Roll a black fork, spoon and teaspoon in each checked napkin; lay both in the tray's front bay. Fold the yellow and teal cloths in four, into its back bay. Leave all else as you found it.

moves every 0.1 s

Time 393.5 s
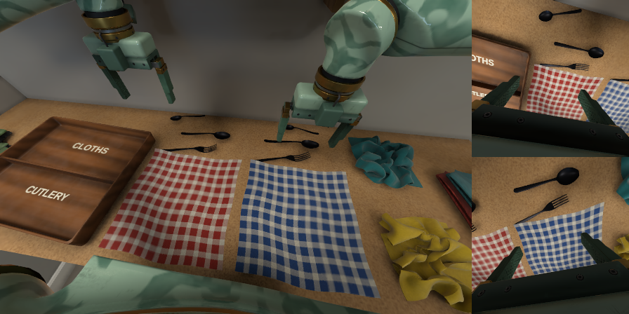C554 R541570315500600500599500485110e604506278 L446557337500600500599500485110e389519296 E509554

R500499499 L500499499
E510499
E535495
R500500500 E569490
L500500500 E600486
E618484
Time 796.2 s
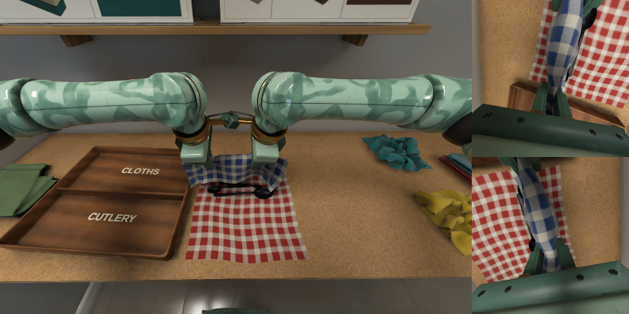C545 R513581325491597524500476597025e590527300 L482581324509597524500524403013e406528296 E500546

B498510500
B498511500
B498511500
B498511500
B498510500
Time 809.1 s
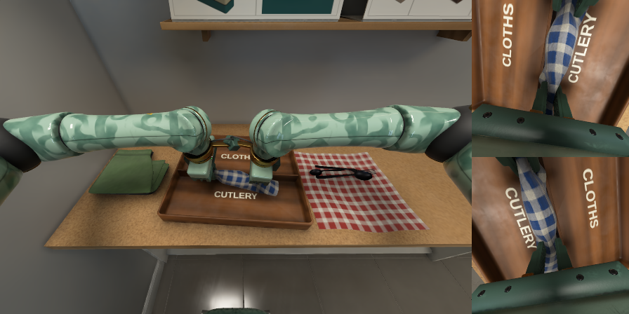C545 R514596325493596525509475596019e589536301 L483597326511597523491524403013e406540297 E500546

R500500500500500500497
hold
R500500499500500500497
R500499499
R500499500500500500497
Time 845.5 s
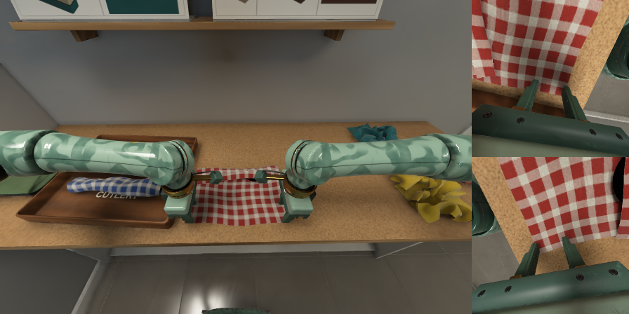C545 R536609302500600500499500600044e607542291 L468609301500600500501500400045e398541292 E500546

R500503499 L500502499
R500503500 L500503499
R500502500 L500503499
R500503500 L500503500
R500503500500500500494 L500503500499500500494
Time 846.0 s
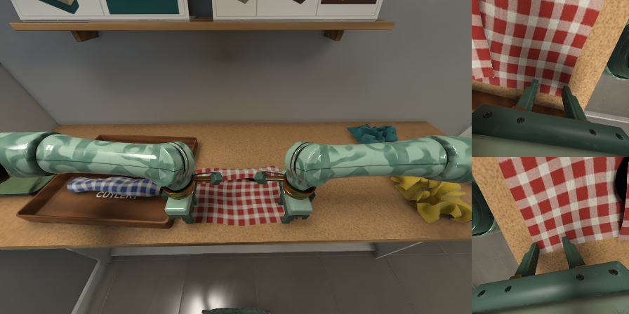C545 R536610303500600500499500600044e606543291 L468610302500600500501500400045e398542292 E500546

hold
hold
L500502500
R500502501500500500494 L500502500500500500494
L500502501
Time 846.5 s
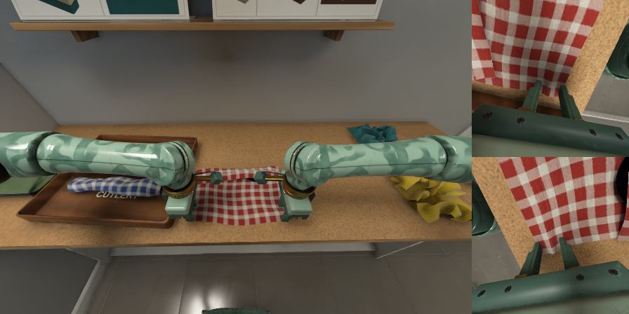C545 R536610303500600500499500600033e606543292 L468610302500600500501500400033e398542292 E500546

hold
R500502501
R501503501500500500495 L500503501500500500495
R501503502
hold
R500502501 L499502501
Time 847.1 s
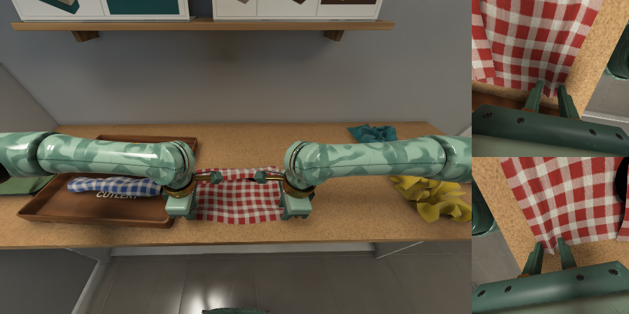C545 R536610303500600500499500600028e606543292 L469610302500600500501500400029e398542293 E500546

R500502501501500500495 L499502501500500500494
R500503501
R501503501 L500503500
hold
R501502501500500500495 L500502501500500500495
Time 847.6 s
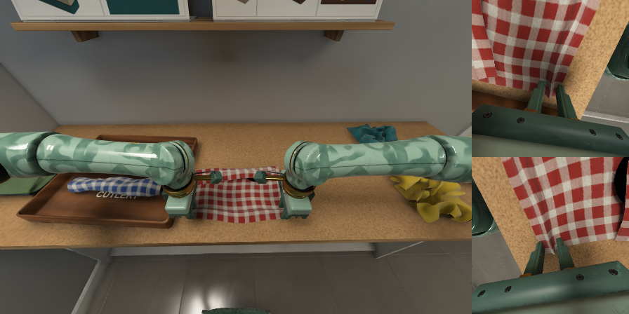C545 R536610303500600500499500600023e606543292 L468610302500600500501500400023e398542292 E500546

hold
R500503502
hold
R500502502500500500494 L500503501500500500495
hold
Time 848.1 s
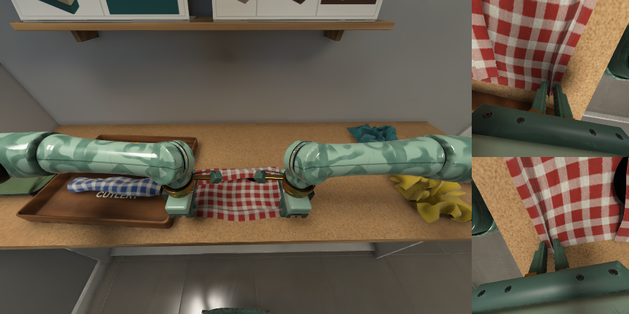C545 R536610303500600500499500600013e606543292 L468610303500600500501500400014e398542292 E500546

R501503501
hold
R500503501500500500496 L500502501500500500496
hold
R501502501 L499503501
hold
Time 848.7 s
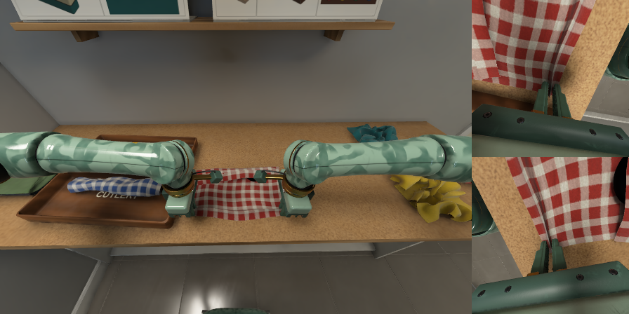C545 R536610304500600500499500600008e606543292 L468610303500600500501500400010e397542292 E500546

R500503501500501500497 L500502501500500500497
R500503502
R500503501500500500505 L500503501
hold
R500503501500500500497 L500502501500500500497
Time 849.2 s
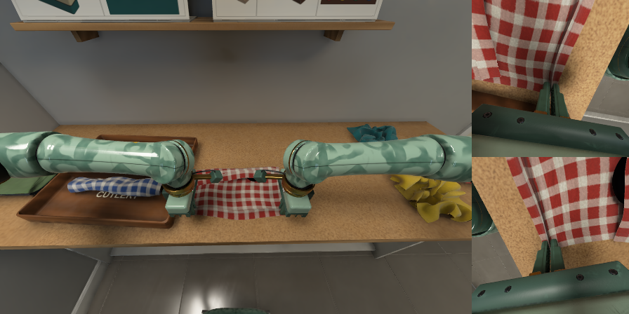C545 R536610304500600500499500600004e606543292 L468610303500600500501500400004e397542292 E500546

hold
L500503501
hold
R500502501
R500503501500500500504 L500502501500500500504
hold
hold
L500503501
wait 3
R501495503 L499496503
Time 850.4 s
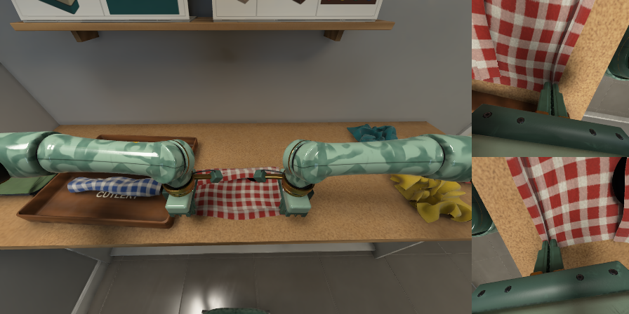C545 R536610304501600500499500600002e606543292 L468610303500600500501500400002e398542292 E500546

R501488505501500501500 L499489506
R501483506 L499483507500500501500
R501481506 L500480507
R501480509 L500480509
R501480511 L499481511
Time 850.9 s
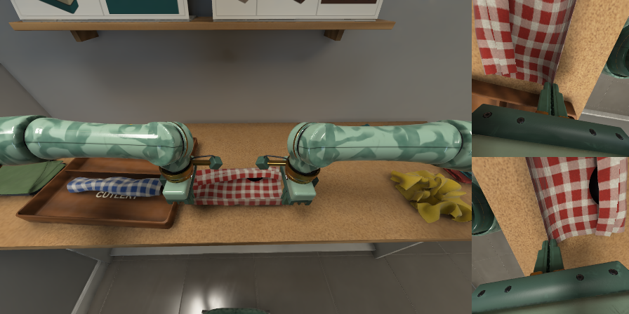C545 R536600308500600501499499600002e607538291 L468601307500600500501500400002e398537292 E500546

R500480512 L499480513
R501480515500500500500 L500480514
R501482517499500500500 L500481516499499500500
R501483519498500500500 L500483518498499500500
R501484521498500500500 L499484521498500500500
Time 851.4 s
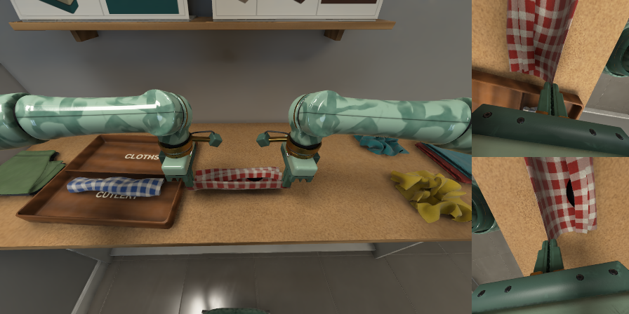C545 R536591317499600498499502600002e605532292 L468591316500600498502498400002e400531293 E500546

R500485522497500500500 L499486523497500500500
R501490524497500499500 L500490524497500500500
R501495526497500499500 L500495525497500500500
R501499526497500500500 L499499526497500500500
R500501526497500500500 L499501526497500501500
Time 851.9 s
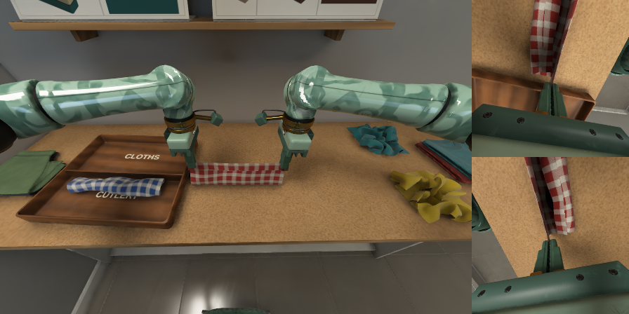C545 R536587329499600492499508600002e599530296 L468587329500600492501491400002e405529296 E500546

R500503525497500500500 L499503525497500501500
R500505524497500499500 L499504524497500500500
R501509523497500499500 L499508523497500500500
R501513521497500499500 L499513521496500500500
R501515518496500500500 L500516518496500501500
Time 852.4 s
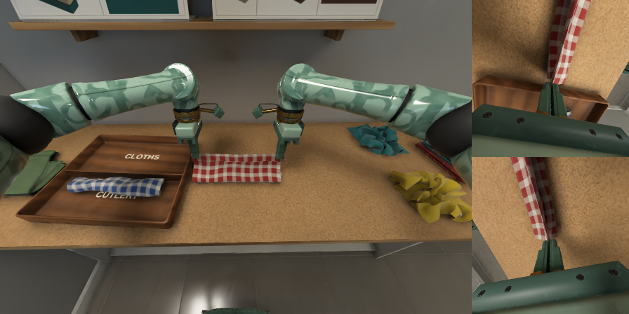C545 R536591341500599485499515599002e591533300 L468592341501599484501484401002e413533300 E500546

R501517516496500500500 L499516515497500501500
R501517513497500500500 L499516513497500501500
R500517510497500499500 L499517511497500500500
R501517509497500499500 L500517509497500500500
R501517507 L499516506498500500500
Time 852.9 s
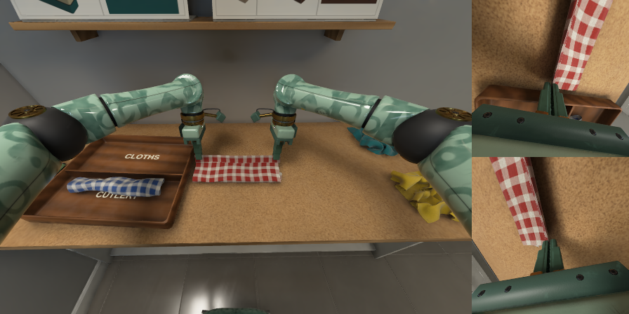C545 R536599347499598479499521598002e582539303 L468599347500598478501478402002e422539303 E500546

R501511503499500500500 L499510503
R501504500
hold
R500500499
R500500499500500499500 L499501500
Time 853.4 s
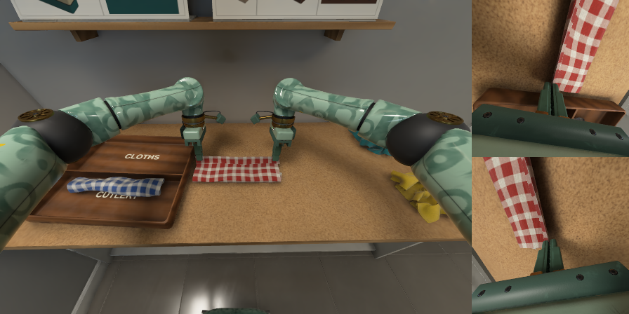C545 R536602348499598478499522598002e581541303 L468602348501598478501478403002e423540303 E500546

hold
hold
R500503500499500500500 L499503499499500501500
R500507500498500500500 L500506499498500501500
R500509500498500499500 L500508500497501500500
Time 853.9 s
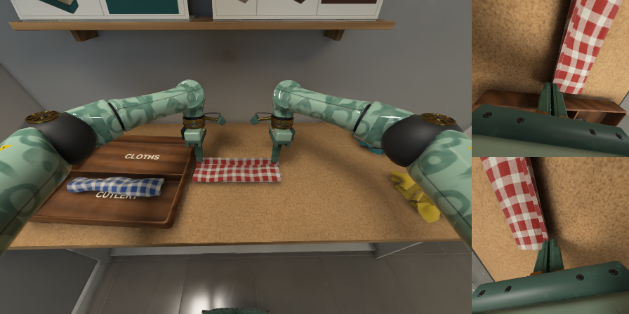C545 R536603348499597476499524597002e579542304 L468603348500597476502476403002e424541303 E500546

R500509499498500499500 L500507500497501500500
R500508499497500499500 L500507499498500500500
R500508499 L500507499498500500500
R500505500499500500500 L500505499
hold
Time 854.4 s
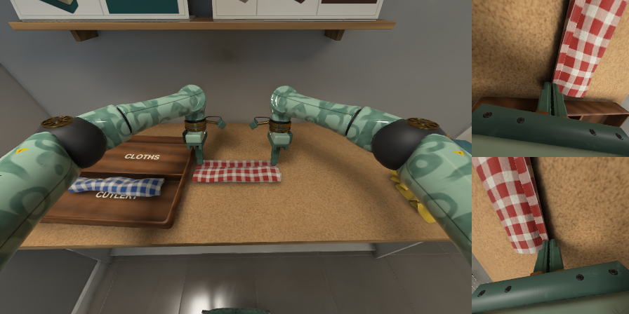C545 R535607348500596473499527596002e576545304 L468607348500596472501472404002e428544303 E500546

hold
hold
R500499499500500500512 L500499500500500500512
hold
hold
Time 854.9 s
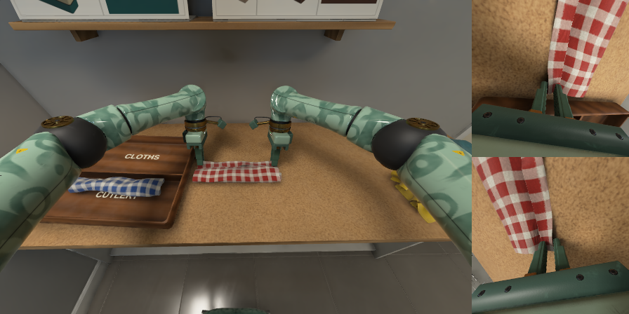C545 R536607348500596473499527596014e576545304 L468607348500596472501472404014e427544304 E500546

hold
hold
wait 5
R499501506503500499500 L501500505503500500500
R499501513506500499500 L501501512506500500500
R499500518508499500500 L500500517508500500500
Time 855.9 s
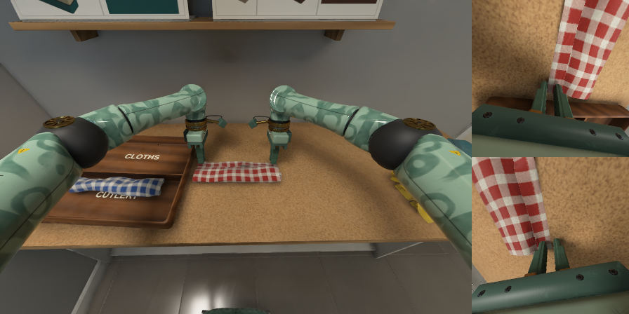C545 R535608352501597478499522597014e575545304 L468608351500597477501477403014e428544304 E500546

R500498519509500500508 L500498519509500500508
R499494515509500500500 L501494515509500500500
R499489510508500500506 L501490510508500500506
R498485505507500500500 L501486506507499500500
R497484503505500500500 L502484503506499500500
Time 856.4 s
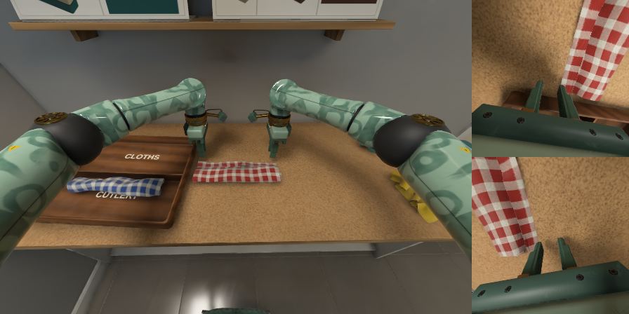C545 R534603358501600491499509600028e576543304 L469603358500600491501491400028e427542304 E500546

R498489501503500500500 L501489501
R499496500 L500496500
hold
hold
R496493494501500501509 L503493494501500500509
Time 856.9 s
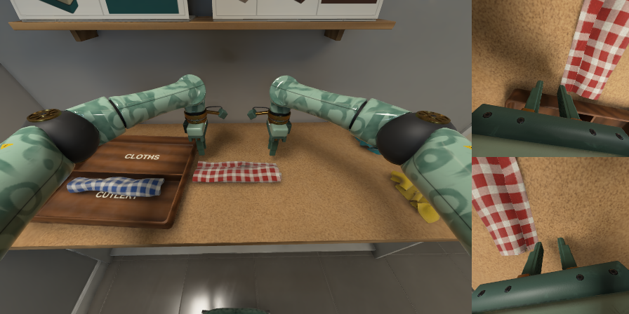C545 R534601358501600493499507600028e577541304 L469601358500600493501493400028e426541303 E500546

R491487488502500502520 L507487488503501499520
R488483484503500502500 L509484484503501499500
R487484482503500502513 L510485482503500498513
R485488481503500502500 L511489481503500498500
R485491480503500503509 L511492480503500498509
